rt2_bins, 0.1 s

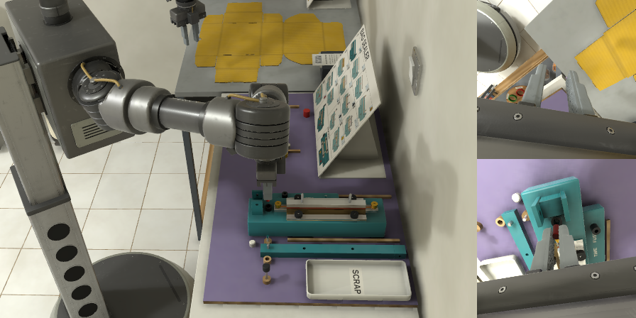R 381 -393 932, 0 0 -100, 53 85 0, 9. L 510 341 985, 0 0 -100, 99 11 0, 28. Base. Camera -142 -1332 1973, 33 68 -65, 88 -47 -6

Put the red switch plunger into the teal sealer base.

0 128 128 126 128 128 128 255 128 128 128 128 128 128 189 128 128 128
